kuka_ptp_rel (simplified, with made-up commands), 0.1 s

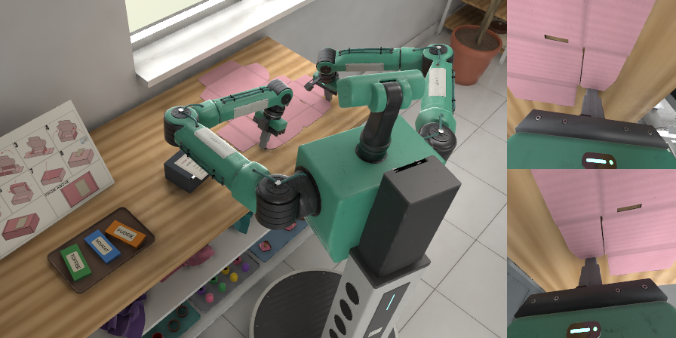R joints 95 44 -106 96 78 -86 -57, 634 -299 19, 9 -27 -96, 94 35 -2, 0. L joints 86 19 -95 102 88 -101 14, 503 55 20, -9 26 -96, -93 -35 0, 0. Torso joints 545. Base. Camera -606 701 1293, 59 -33 -74, -43 -90 5

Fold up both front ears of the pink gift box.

R: PTP_REL {A1 0.09, A2 0.60, A3 0.01, A4 0.97, A5 -0.12, A6 -0.15, A7 0.35}
L: PTP_REL {A1 -0.05, A2 -0.05, A3 0.07, A4 0.69, A5 0.10, A6 -0.08, A7 0.76}
